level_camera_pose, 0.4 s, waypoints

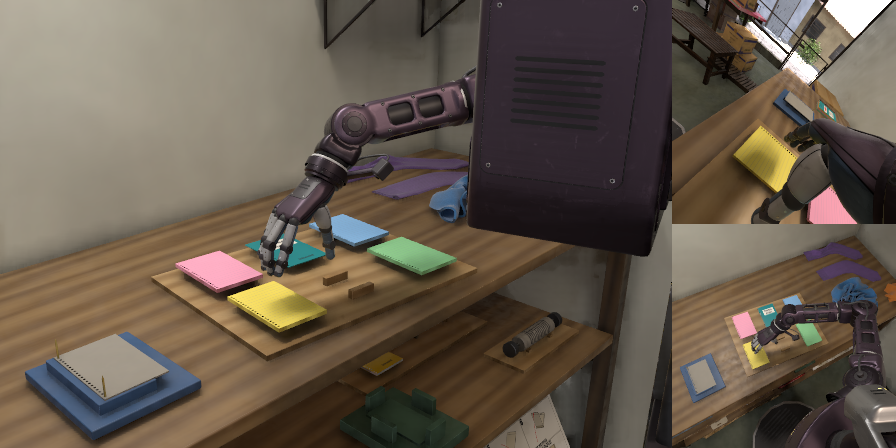R -47 400 924, -1 100 -7, -74 -5 -68, 81, tips 13 -11 103, 18 89 104, 3 90 105, -11 90 102, -23 87 86. Base. Camera 484, 0 35 94, 100 0 0
R488600481499600493426495432081t500500500i500500500m500500500r500500500l500500500 B500500500

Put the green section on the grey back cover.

R520600509501600496424498435081i500502499r500499500l500501500
